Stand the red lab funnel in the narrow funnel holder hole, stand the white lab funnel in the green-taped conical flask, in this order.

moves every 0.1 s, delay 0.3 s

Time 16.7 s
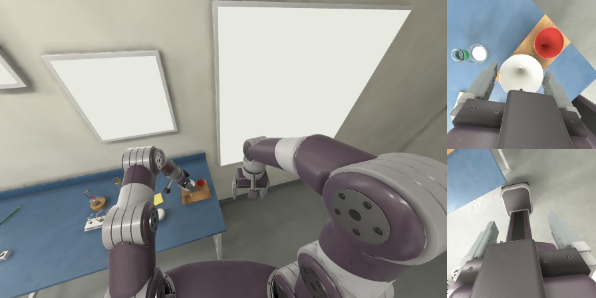C541 R522627329499600501600501504094e543536271 L449687384523594524573500432086e442579326

hold
L500499499501500500497
hold
L501499499500500500497
hold
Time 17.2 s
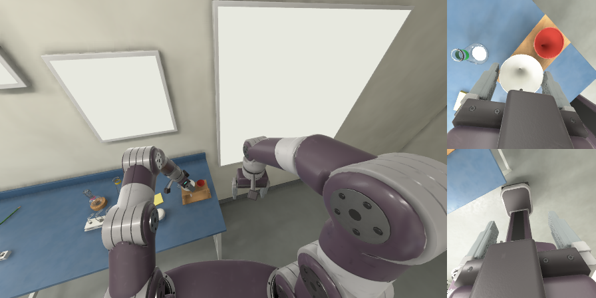C541 R522627329499600501600501504094e543536271 L449687384523594524573500432080e442579326

L500499499500500500497
hold
hold
hold
L501492499
L501483499
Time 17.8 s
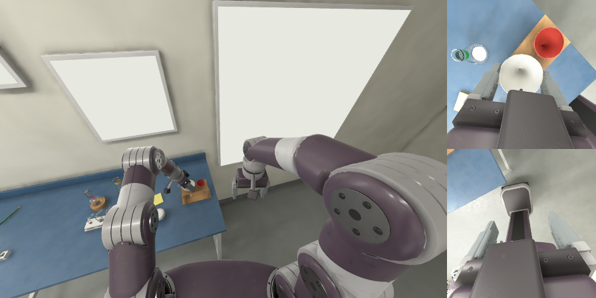C541 R522627329499600500600501504094e543536271 L449687384523594525573500432075e442579326

L500472499
L500462499
L501454500
L500449500500499500500
L496451505500494500500
